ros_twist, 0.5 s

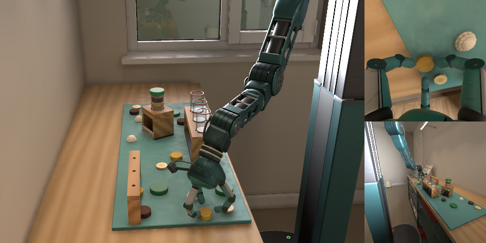R 430 410 31, -1 0 -100, -77 -64 1, 46, tips 0 -31 137, 27 16 137, -27 16 137. Base. Camera 599 1333 703, -10 -91 -40, -99 11 0

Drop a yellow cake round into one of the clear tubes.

twist: {linear: {x: -0.001, y: 0.000, z: -0.026}, angular: {x: 0.00, y: 0.00, z: 0.00}}
gripper: {position: 0.020}
thumb: {thumb_x: 0.000, thumb_y: 0.009, thumb_z: -0.003}
index: {index_x: -0.011, index_y: -0.006, index_z: -0.006}
middle: {middle_x: 0.012, middle_y: -0.006, middle_z: -0.006}
cmd_vel: {linear: {x: 0.000, y: 0.000}, angular: {z: 0.000}}
